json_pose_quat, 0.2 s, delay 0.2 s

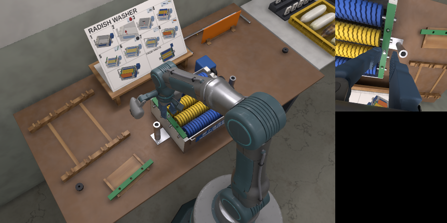R 454 90 178, 0 1 -100, -6 100 1, 24. Base. Camera -78 342 1172, 46 -23 -86, -44 -90 0
{"arm": {"position": [0.454, 0.090, 0.178], "rotation": [0.000, -0.031, 1.000, 0.005], "gripper": 0.024}, "base": [0.000, 0.000, 0.000]}

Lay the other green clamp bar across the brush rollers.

{"arm": {"position": [0.419, 0.155, 0.174], "rotation": [0.006, 0.230, 0.973, -0.007], "gripper": 0.034}}
